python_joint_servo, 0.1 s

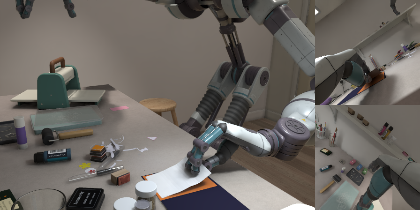R joints 128 23 -84 89 -117 84 -114, 850 43 1110, 0 0 -100, 100 0 0, 119, tips 21 -14 152, 30 130 154, 6 130 155. L joints 21 48 8 86 -19 22 65, 731 587 781, 81 -15 -56, -54 15 -83, 0, tips 22 -50 153, 30 -67 154, 6 -66 154. Torso joints 395. Camera 1155 1010 1107, -57 -77 -29, -80 60 0
right.servo_j([2.227, 0.398, -1.462, 1.549, -2.046, 1.464, -1.991])
right.gripper.move(0.119)
right.move_thumb(0.021, -0.014, 0.152)
right.move_index(0.030, 0.130, 0.154)
right.move_middle(0.006, 0.130, 0.155)
left.servo_j([0.365, 0.834, 0.145, 1.509, -0.335, 0.386, 1.138])
left.gripper.move(0.000)
left.move_thumb(0.022, -0.050, 0.153)
left.move_index(0.030, -0.067, 0.154)
left.move_middle(0.006, -0.066, 0.154)
torso.move(0.395)

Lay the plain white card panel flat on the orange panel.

left.servo_j([0.364, 0.847, 0.137, 1.521, -0.332, 0.359, 1.150])
left.move_thumb(0.022, -0.049, 0.153)
left.move_index(0.030, -0.068, 0.154)
left.move_middle(0.006, -0.067, 0.154)
